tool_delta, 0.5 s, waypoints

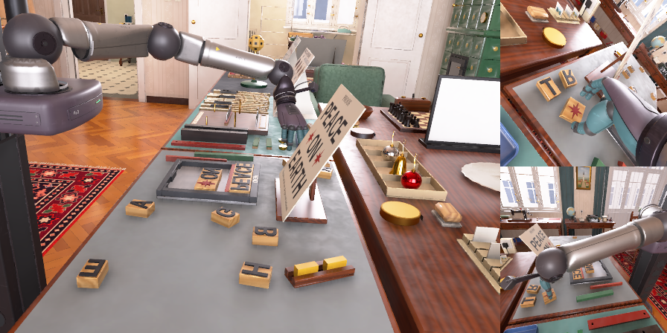R 151 381 1126, 0 100 0, 33 0 -94, 59, tips 15 10 125, 24 84 126, 6 84 126, -10 40 66, -22 39 60. Base. Camera 434, 2 36 93, 100 -5 0

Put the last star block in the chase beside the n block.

R501499527500500500490t500504500i500494500m500494500r500500500l500500500 B500500500
